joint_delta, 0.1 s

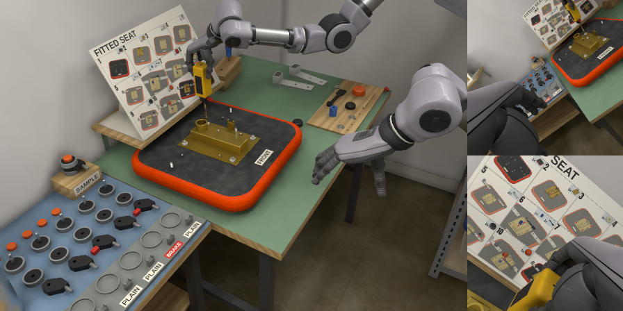R joints 39 0 64 -26 -76 45, 666 -340 253, 0 0 -100, 71 -71 0, 36, tips 16 20 124, 23 71 125, 5 70 125, -12 43 56, -28 40 50. L joints 10 36 124 52 -89 -18, 475 325 325, 6 6 -100, -74 67 0, 96, tips 15 12 123, 26 -105 124, 5 -106 125, -16 -106 122, -40 -102 103. Torso joints 578. Base. Camera 819 894 893, -15 -77 -62, -98 22 -3

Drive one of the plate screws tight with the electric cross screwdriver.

R496499499497503502485t505540485i498479494m500481493r500500500l500500500 L499501501501500501500t500500500i500500500m500500500l500500500
